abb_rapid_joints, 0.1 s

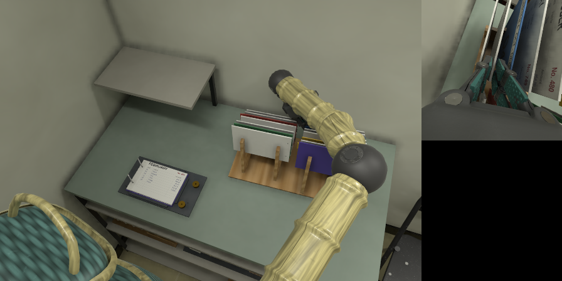R joints 102 21 59 69 -93 -91 132, 932 -224 174, 3 -52 -85, -100 -6 0, 12. Torso joints 711. Base. Camera 91 -293 1213, 51 31 -80, 39 -92 -11
MoveAbsJ [101.9,20.8,58.9,68.9,-93.2,-90.6,131.8], vmax, fine, tool0;
g_MoveTo 12.0;
Set_torso [710.7];
Set_base [0.0,0.0,0.0];

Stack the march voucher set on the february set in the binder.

MoveAbsJ [102.0,20.8,58.8,68.9,-93.2,-90.6,131.8], vmax, fine, tool0;
g_MoveTo 0.0;
